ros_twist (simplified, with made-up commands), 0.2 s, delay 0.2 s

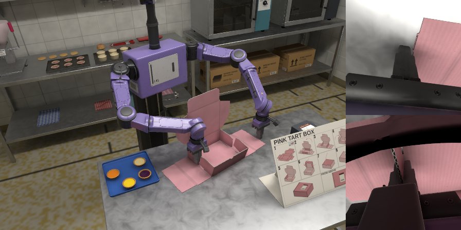R 526 -102 874, 0 0 -100, 1 100 0, 6. L 583 317 852, 0 0 -100, -4 -100 0, 0. Base. Camera 1355 -784 1838, -70 47 -54, 59 81 -7

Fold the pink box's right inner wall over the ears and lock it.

right_twist: {linear: {x: 0.000, y: 0.000, z: 0.000}, angular: {x: 0.00, y: 0.00, z: 0.00}}
right_gripper: {position: 0.000}
left_twist: {linear: {x: 0.000, y: -0.019, z: 0.005}, angular: {x: 0.00, y: 0.00, z: 0.00}}
left_gripper: {position: 0.000}
cmd_vel: {linear: {x: 0.000, y: 0.000}, angular: {z: 0.00}}
